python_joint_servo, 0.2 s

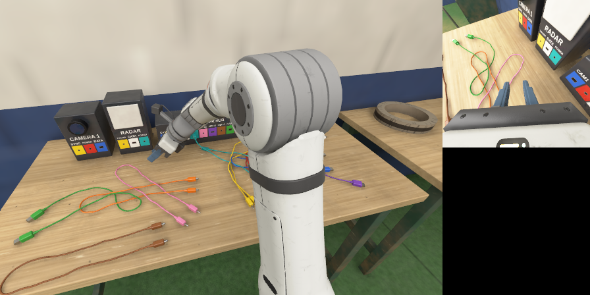R joints -12 16 109 57 46 -97, 571 242 90, 22 66 -72, 95 -32 -1, 28. Torso joints 335. Base. Head -12 38. Camera 9 133 530, 77 -16 -61, -20 -98 0
arm.servo_j([-0.202, 0.277, 1.895, 0.988, 0.807, -1.694])
arm.gripper.move(0.028)
torso.move(0.335)
base.move(0.000, 0.000, 0.000)
head.move(-0.202, 0.659)

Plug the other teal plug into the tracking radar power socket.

arm.servo_j([-0.096, 0.292, 1.883, 1.010, 0.807, -1.720])
base.move(0.000, 0.000, -0.001)
head.move(-0.201, 0.659)
